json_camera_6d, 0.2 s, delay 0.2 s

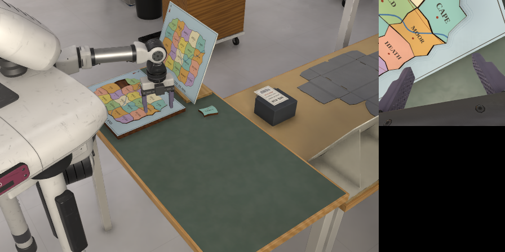R -111 -70 1559, 0 78 62, 96 -18 23, 82. Base. Camera 973, -1 -78 -62
{"arm": {"position": [-0.111, -0.070, 1.559], "rotation": [-0.295, -0.593, 0.749, 0.955, -0.182, 0.232], "gripper": 0.082}, "base": [0.000, 0.000, 0.000]}

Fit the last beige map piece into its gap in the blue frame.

{"arm": {"position": [0.005, -0.058, 1.543], "rotation": [0.137, -0.615, 0.776, 0.991, 0.085, -0.108], "gripper": 0.082}, "base": [0.000, 0.000, 0.000]}
